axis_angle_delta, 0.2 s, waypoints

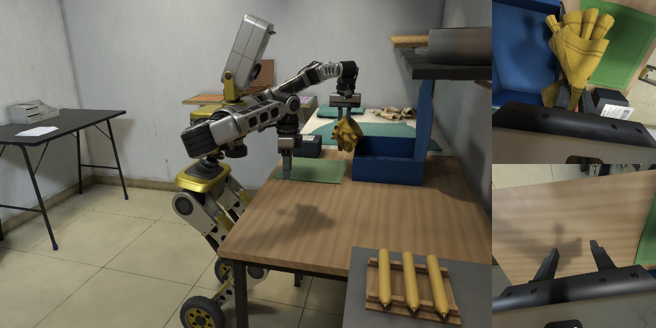R 324 -280 882, 0 0 -100, -17 99 0, 59. L 445 109 936, 0 0 -100, -100 0 0, 15. Base. Camera 607 -1350 1307, -34 88 -34, 94 35 -4

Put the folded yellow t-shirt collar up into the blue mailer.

right position: -0.1 0.1 0.0; rotation: -0.03 -1.00 0.01 0.2
left position: -0.2 0.0 0.1; rotation: 0.02 -0.69 0.73 0.3; gripper: 0.9
base: -0.3 0.0 0.0
